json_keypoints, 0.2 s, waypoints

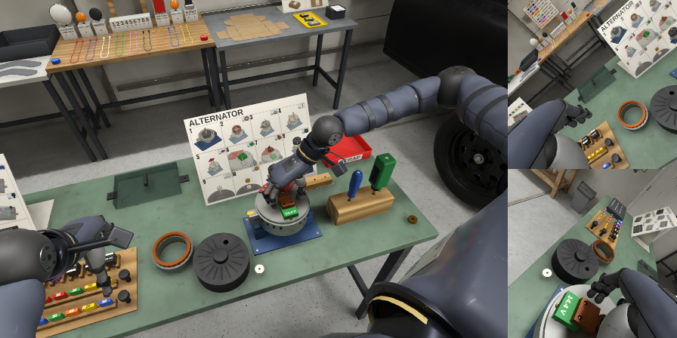R 466 -20 174, -1 0 -100, 30 95 0, 56, tips 15 11 125, 24 82 125, 6 82 126, -10 40 66, -21 39 60. L 461 401 323, 0 0 -100, -94 34 0, 96, tips 15 12 123, 21 -106 124, 4 -106 125, -13 -107 122, -28 -104 102. Base. Camera 91 310 804, 59 -37 -71, -56 -82 -4
{"right": {"points": [468.1, -19.5, 294.3, 454.9, -56.0, 174.5, 478.0, 16.8, 174.1], "thumb": [15.1, 10.9, 124.6], "index": [23.7, 82.3, 125.4], "middle": [6.4, 82.1, 125.6], "ring": [-9.6, 40.1, 66.4], "little": [-21.3, 39.0, 59.6]}, "left": {"points": [460.9, 401.0, 442.6, 406.2, 420.3, 322.6, 515.5, 381.2, 322.6], "thumb": [15.1, 12.0, 123.1], "index": [21.1, -105.7, 124.2], "middle": [4.0, -106.2, 125.3], "ring": [-12.5, -106.9, 121.5], "little": [-28.1, -104.4, 102.2]}, "base": [0.0, 0.0, 0.000]}

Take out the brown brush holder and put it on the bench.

{"right": {"points": [467.6, -20.3, 294.4, 454.6, -56.4, 174.6, 477.6, 15.6, 174.3], "thumb": [15.2, 10.8, 124.2], "index": [23.6, 82.3, 125.4], "middle": [6.4, 82.4, 125.2], "ring": [-9.7, 40.2, 66.7], "little": [-21.5, 39.0, 59.3]}, "left": {"points": [460.3, 399.7, 443.2, 405.8, 419.2, 323.2, 515.1, 380.3, 323.3]}, "base": [0.1, 0.0, 0.000]}
